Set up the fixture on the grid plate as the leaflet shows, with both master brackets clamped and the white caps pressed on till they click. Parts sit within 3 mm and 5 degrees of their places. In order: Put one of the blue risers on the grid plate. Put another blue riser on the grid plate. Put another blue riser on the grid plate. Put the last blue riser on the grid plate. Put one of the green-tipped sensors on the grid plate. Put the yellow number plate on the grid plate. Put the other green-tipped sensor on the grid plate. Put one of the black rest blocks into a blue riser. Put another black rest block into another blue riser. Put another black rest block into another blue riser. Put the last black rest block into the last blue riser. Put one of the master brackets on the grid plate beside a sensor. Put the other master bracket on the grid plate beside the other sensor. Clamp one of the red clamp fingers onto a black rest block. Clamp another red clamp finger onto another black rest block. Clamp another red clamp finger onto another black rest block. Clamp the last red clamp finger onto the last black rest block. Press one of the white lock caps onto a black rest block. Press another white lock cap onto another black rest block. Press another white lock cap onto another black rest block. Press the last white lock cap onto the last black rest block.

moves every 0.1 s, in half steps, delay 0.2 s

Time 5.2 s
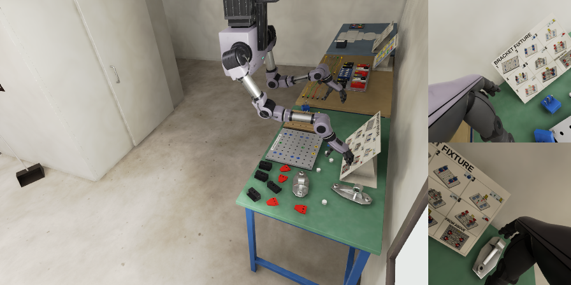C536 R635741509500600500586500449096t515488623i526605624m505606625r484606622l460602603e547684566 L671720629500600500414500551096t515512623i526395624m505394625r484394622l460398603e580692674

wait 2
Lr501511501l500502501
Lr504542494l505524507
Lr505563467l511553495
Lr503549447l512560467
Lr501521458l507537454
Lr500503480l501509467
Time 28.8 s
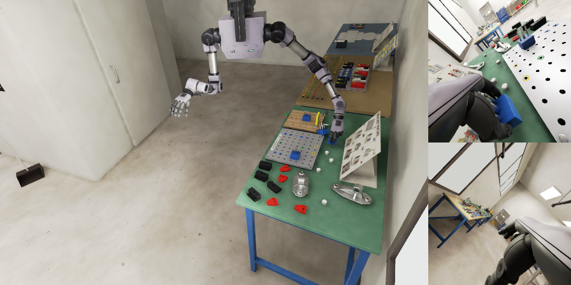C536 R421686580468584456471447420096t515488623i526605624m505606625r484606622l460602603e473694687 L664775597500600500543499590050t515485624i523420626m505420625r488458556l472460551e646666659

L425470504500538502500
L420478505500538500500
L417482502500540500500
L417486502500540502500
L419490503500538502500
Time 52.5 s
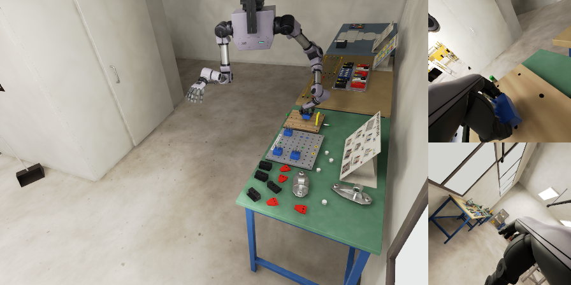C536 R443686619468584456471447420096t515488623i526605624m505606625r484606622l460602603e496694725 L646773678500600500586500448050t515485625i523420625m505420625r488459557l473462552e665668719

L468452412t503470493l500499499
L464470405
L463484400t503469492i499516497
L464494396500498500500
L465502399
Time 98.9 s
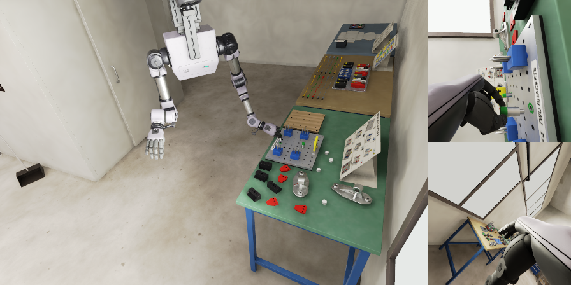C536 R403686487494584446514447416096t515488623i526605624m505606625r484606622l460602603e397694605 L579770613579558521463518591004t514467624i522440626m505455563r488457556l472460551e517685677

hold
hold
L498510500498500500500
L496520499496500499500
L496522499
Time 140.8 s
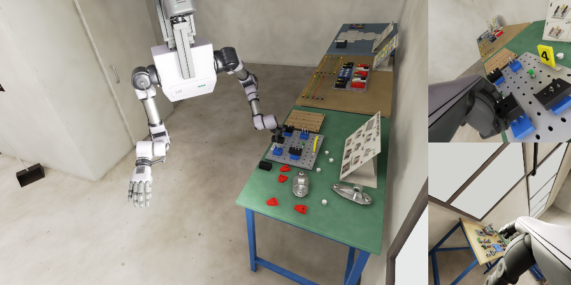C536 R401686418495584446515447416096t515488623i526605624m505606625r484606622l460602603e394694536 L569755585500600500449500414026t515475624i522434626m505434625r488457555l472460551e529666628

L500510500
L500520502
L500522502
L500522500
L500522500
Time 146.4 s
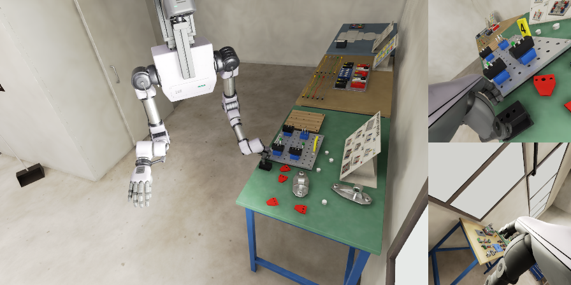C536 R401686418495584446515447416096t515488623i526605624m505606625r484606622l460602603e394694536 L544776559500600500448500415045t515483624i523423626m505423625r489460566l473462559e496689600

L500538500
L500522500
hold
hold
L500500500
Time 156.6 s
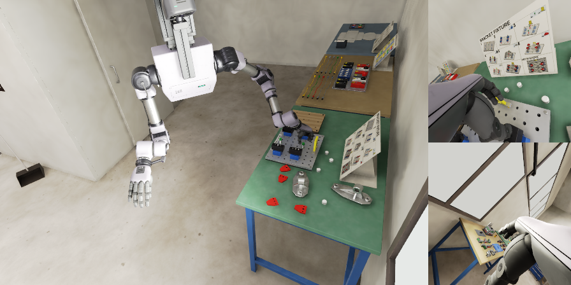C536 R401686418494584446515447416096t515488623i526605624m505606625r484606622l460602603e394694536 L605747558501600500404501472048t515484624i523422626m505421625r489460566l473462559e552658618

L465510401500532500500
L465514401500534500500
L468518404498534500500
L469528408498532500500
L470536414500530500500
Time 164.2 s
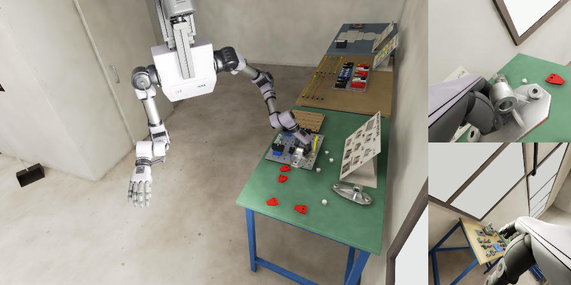C536 R401686418494584446515447416096t515488623i526605624m505606625r484606622l460602603e394694536 L590739526500600500422500562012t514467624i522440625m505440626r488457555l472460551e551661615

B499501501
B494507510
B485518527
L505494505500500500500 B475529545
L506494508 B468536558
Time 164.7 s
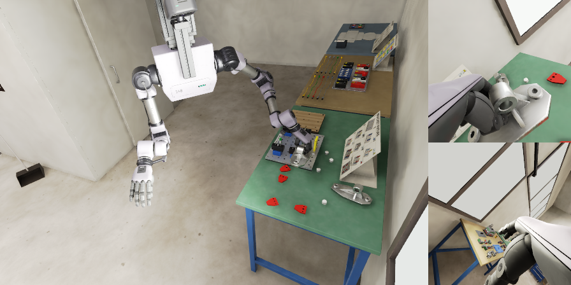C536 R405686418495584446517447417096t515488623i526605624m505606625r484606622l460602603e395694536 L592739529500600500420500561012t515467624i522440625m505440626r488457555l472460551e552661617

B466539562
B469536557
B475529545
B485518528
hold
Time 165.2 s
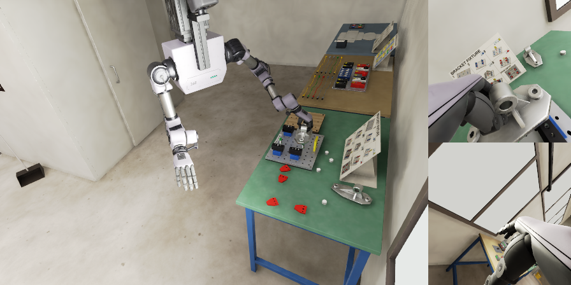C536 R449686436506584446533447422096t515488623i526605624m505606625r484606622l460602603e414694547 L610739583500600500410500543012t515467624i522440625m505440626r488457555l472460551e552661658

hold
hold
hold
hold
hold
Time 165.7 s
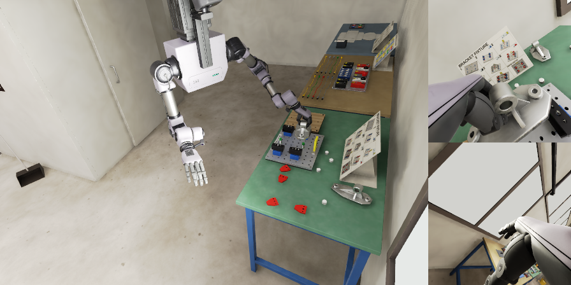C536 R455686438508584446535447423096t515488623i526605624m505606625r484606622l460602603e418694551 L611739590500600500409500540012t515467624i522440625m505440626r488457555l472460551e551661667

L499496512500502500500
L496502526500506500500
L498520526500508500500
L500538516500510500500
L499546506500510500500
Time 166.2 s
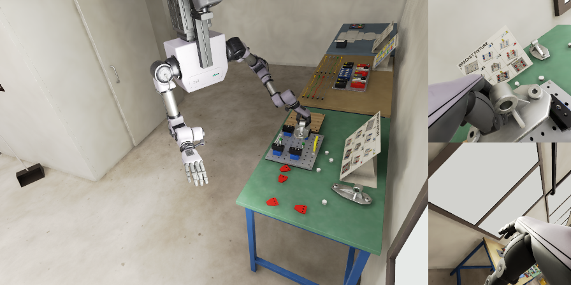C536 R455686439508584446536447423096t515488623i526605624m505606625r484606622l460602603e418694551 L611740594500600500410500543012t515467624i522440625m505441626r488457555l472460551e552659669

L501542504500508500500
L501534502498506500500
L502526500498506500500
L500512498t506465482
hold
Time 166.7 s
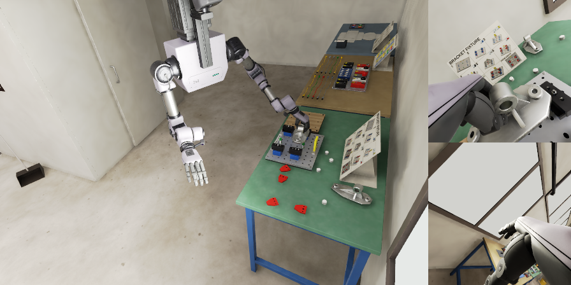C536 R455686438508584446536447423096t515488623i526605624m505606625r484606622l460602603e418694551 L610753596500600500413500550012t515467624i522440625m505440626r488457555l472460551e545667666

hold
hold
L502494500
hold
hold
L502492499
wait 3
L500506498507506496500
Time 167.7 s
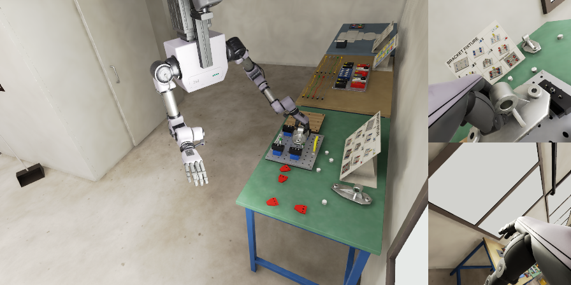C536 R455686438508584446536447423096t515488623i526605624m505606625r484606622l460602603e418694551 L610754595500600500414500550012t516467624i522440625m505441626r488457555l472460551e543669665

L501518496513510491500
L501526496508506492500
L502522500503502497500
L502514500
L500508498
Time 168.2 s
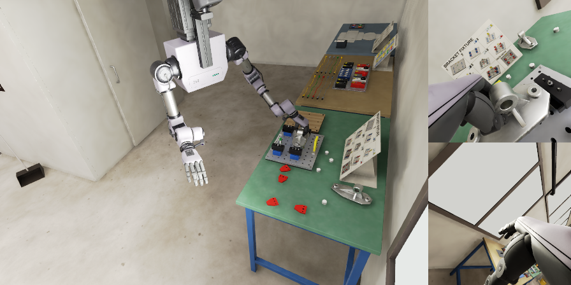C536 R455686438508584446536447423096t515488623i526605624m505606625r484606622l460602603e418694551 L610759595505600505416501554012t516467624i522440625m505441625r488457555l472460551e540673661

L499504494
L497502495
L499502496
L502502499498500501500t504465483i498521491m500519490
L504504501493500502500
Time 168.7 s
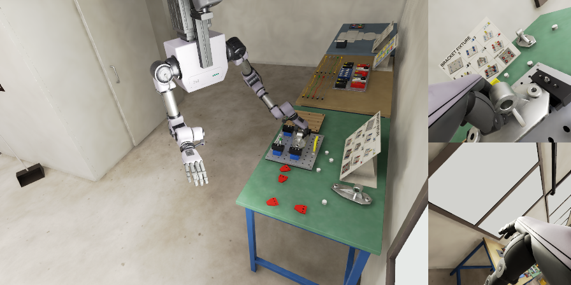C536 R455686438508584446535447423096t515488623i526605624m505606625r484606622l460602603e418694551 L610762594505600506416501554012t516467624i522440625m505441625r488457555l472460551e538676658

L505504503493500504500
L503502503495500503500
hold
hold
hold
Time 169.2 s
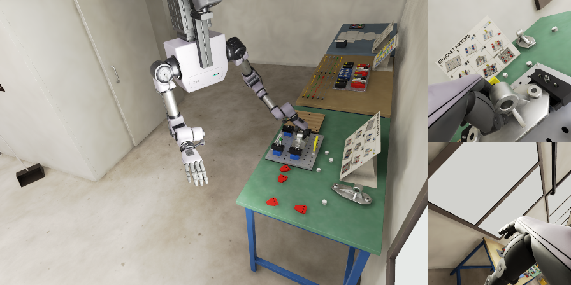C536 R455686438508584446536447423096t515488623i526605624m505606625r484606622l460602603e418694551 L610765595502600501416501554012t516467624i522440625m505441625r488457555l472460551e538677657

L503500503495500505500
L505506505490502508500
L505508505490500506500t503465483
L503504505493500502500
L501502502496500501500
hold
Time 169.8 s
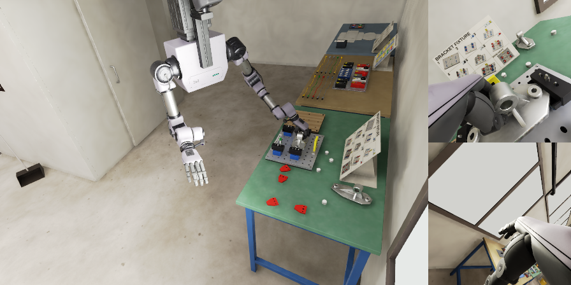C536 R455686439508584446536447423096t515488623i526605624m505606625r484606622l460602603e418694551 L611767595499600496416501555012t515467624i522440625m505441626r488457555l472460551e539676657

hold
L502504500t502473489i499516494m500515493
Lt501490497i500505498m500505498
Lt500499500i500499500m500499500
Lt500500499
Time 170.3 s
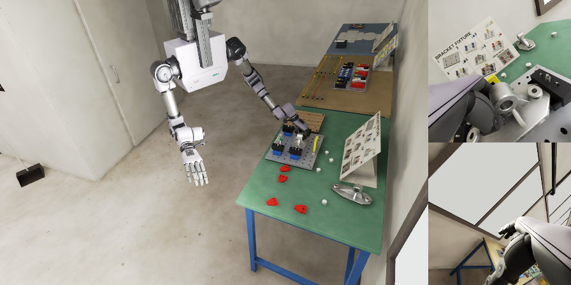C536 R455686439508584446535447423096t515488623i526605624m505606625r484606622l460602603e418694551 L611767595499600494416502555012t515468624i522441625m505441625r488457555l472460551e539676657

Lt500500499i500499500m500499500
Li500499500m500499500
Lt500501500i500497500m500497500
Lt500505500i501493500m500492499r500501503l500501502
Lt500510501i501490500m500490500r500501505l501502505
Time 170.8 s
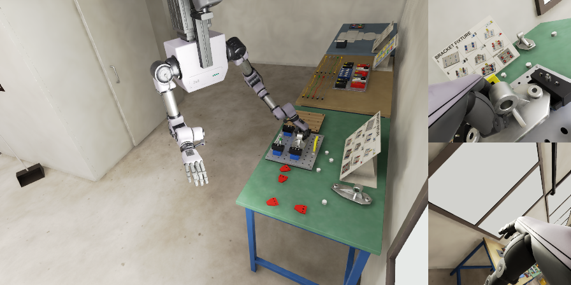C536 R455686438508584446535447423096t515488623i526605624m505606625r484606622l460602603e418694551 L611768595498600494416502555017t515470623i522438625m505439626r488457555l472460551e539677656

Lt500511501i501489500m500489500r500501505l501502506
Lt500510500i501489500m500490500r500501506l500501505
Lt500506500i501493500m500493500r500501505l500500504
Lr500501504l500500502
hold
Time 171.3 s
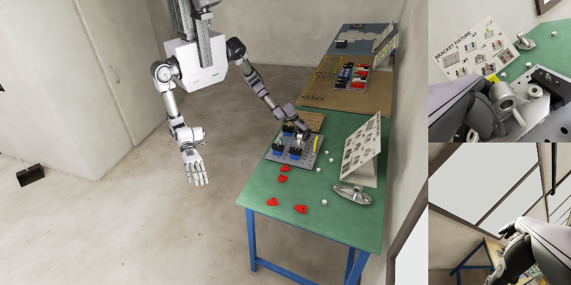C536 R455686438508584446535447423096t515488623i526605624m505606625r484606622l460602603e418694551 L611768595498600494416502555044t515483624i523423625m505424625r489459563l473462558e539677656

hold
Lr500500501
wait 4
L498500500
hold
hold
hold
L500478500
L500454500
L501430502
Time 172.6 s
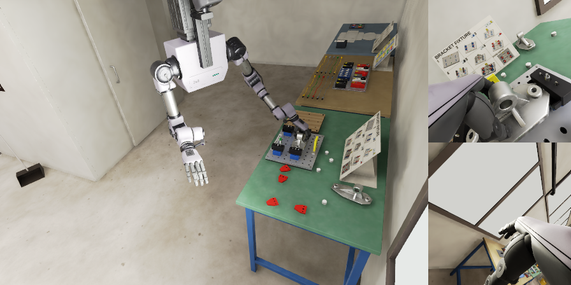C536 R455686438508584446535447423096t515488623i526605624m505606625r484606622l460602603e418694551 L611768595498600494416502555048t515485624i523421625m505422625r489460566l473462559e539677656

L500418500500498502500
L500414500500488502500
L499414498502476500500
L497418497502468500500
L497420495500464500500
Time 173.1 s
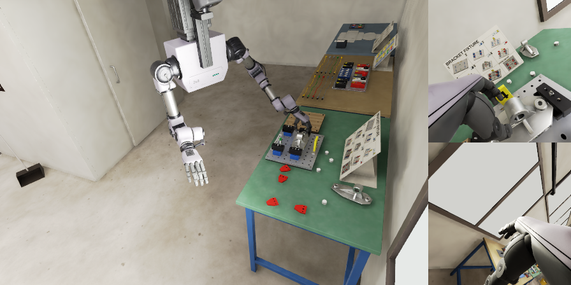C536 R455686438508584446535447423096t515488623i526605624m505606625r484606622l460602603e418694551 L611750595498600494414501551048t515485624i523421625m505422625r489460566l473462559e547663668

L498422493502462500500
L495424486502460500500
L491430477502460500500
L485436469502462499500
L480460462504466499500
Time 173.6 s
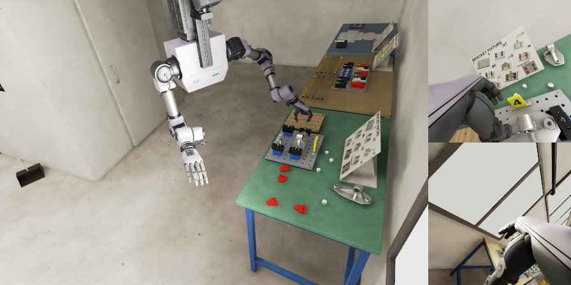C536 R455686438508584446535447423096t515488623i526605624m505606625r484606622l460602603e418694551 L610729594500600495402501521048t515485624i523421625m505422625r489460566l473462559e561645672

L476486457504470501500
L475502459501478502500
L483502467501484502500
L492502484500490500500
L498502493500496500500
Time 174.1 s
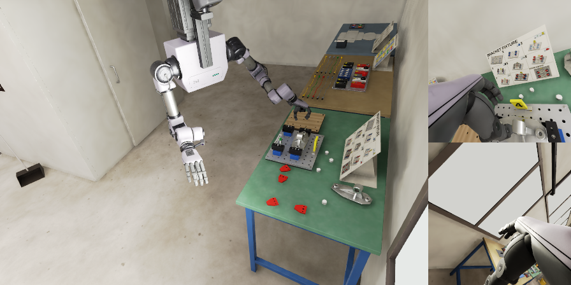C536 R455686438508584446535447423096t515488623i526605624m505606625r484606622l460602603e418694551 L604720584501600497400501492048t515485624i523421625m505422625r489460566l473462559e548669661

hold
L500500500
B501500500
B505500500
B514500500
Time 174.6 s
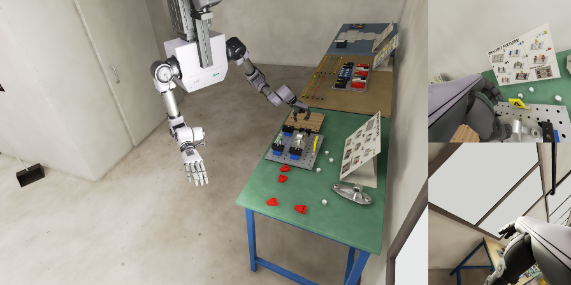C536 R455686438508584446535447423096t515488623i526605624m505606625r484606622l460602603e418694551 L604720582501600497401501488048t515485624i523421625m505422625r489460566l473462559e544675656

B524501500
L503498497 B534502500
B542503501
B551503501
B558503501
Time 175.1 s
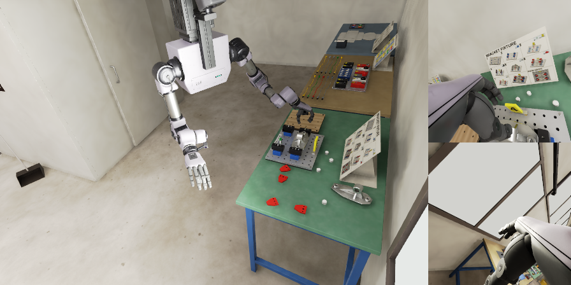C536 R460686431508584446535447423096t515488623i526605624m505606625r484606622l460602603e423694543 L608720574501600497401501488048t515485624i523421625m505422625r489460566l473462559e548675648

B563503501
B565504501
B568504501
B570504501
B569504501
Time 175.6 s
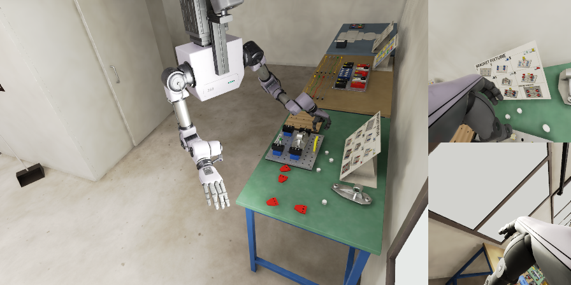C536 R477686405509584446536447423096t515488623i526605624m505606625r484606622l460602603e440694517 L625720549501600497401501488048t515485624i523421625m505422625r489460566l473462559e565675622

B566504501
B563504501
B560503501
B552503501
B544502501
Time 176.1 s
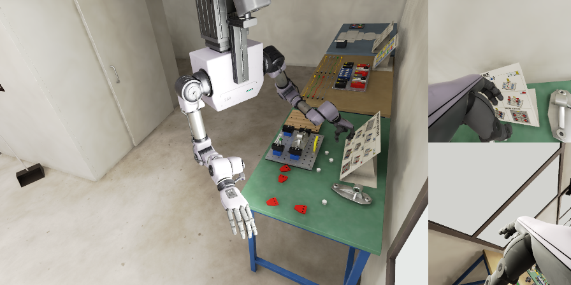C536 R498686374509584446536447423096t515488623i526605624m505606625r484606622l460602603e460694486 L645720519501600497401501487048t515485624i523421625m505422625r489460566l473462559e585675592

B536502500
B527502500
B518501500
B508500500
hold
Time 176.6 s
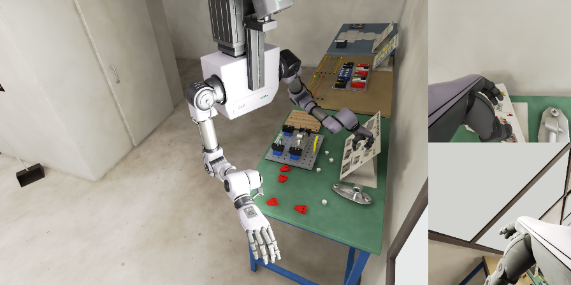C536 R510686355509584446536447423096t515488623i526605624m505606625r484606622l460602603e472694467 L657720500501600497401501487048t515485624i523421625m505422625r489460566l473462559e597675573

hold
hold
hold
L492500484500494500500
L483502467500486500500
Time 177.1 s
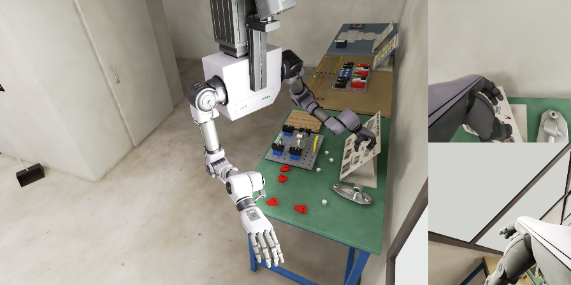C536 R511686354509584446536447423096t515488623i526605624m505606625r484606622l460602603e473694466 L658720498501600497401501487048t515485624i523421625m505422625r489460566l473462559e598675572

L475512453500480500500
L475524451502476500500
L478552457502470500500
L483580467502466500500
L490594483502466500500
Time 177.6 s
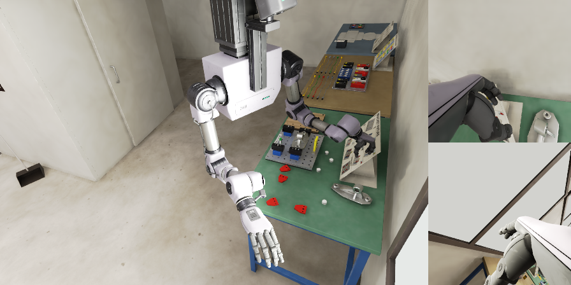C536 R511686354509584446536447423096t515488623i526605624m505606625r484606622l460602603e473694466 L654722490501600498403500474048t515485624i523421625m505422625r489460566l473462559e585688553

L495598488502464500500
L498598493502464500500
L497594495500466500500
L497582497500472500500
L498566500500476500500
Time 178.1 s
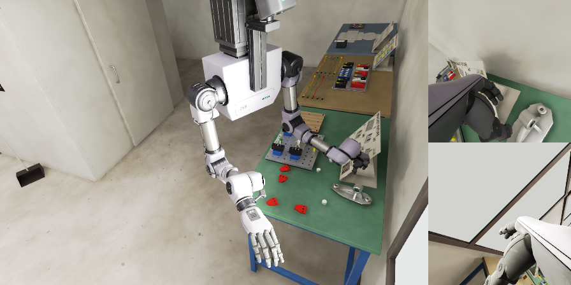C536 R511686353509584446536447423096t515488623i526605624m505606625r484606622l460602603e473694466 L651746485500600500417500445048t515485624i523421625m505422625r489460566l473462559e577693534

L500556500500480500500
L500544500500484500500
L500524500500490500500
L500506500
hold
